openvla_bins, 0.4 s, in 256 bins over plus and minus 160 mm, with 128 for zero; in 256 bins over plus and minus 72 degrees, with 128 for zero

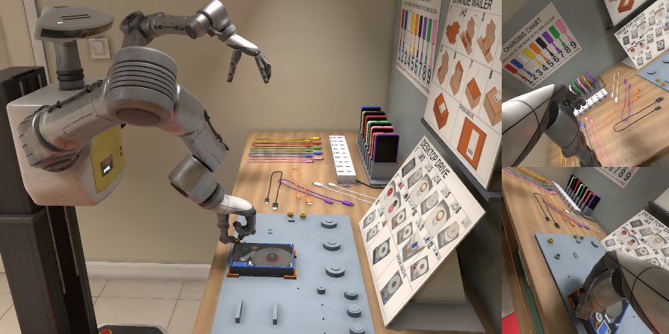R -33 180 1170, 6 92 39, 88 -23 41, 1, tips 17 37 122, 19 62 124, 7 47 78, -11 44 69. L -10 -291 1566, 3 93 38, -100 -1 9, 104, tips 9 10 133, 25 -112 135, 6 -113 135, -11 -113 131. Base. Camera 662, -2 -92 -38

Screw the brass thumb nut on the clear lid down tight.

127 128 128 130 205 160 0 128 131 127 128 125 128 128 128 125 128 128 124 128 128 128 128 128 128 255 128 128 128 128 128 128 128 128 128 128 128 128 128 128 128
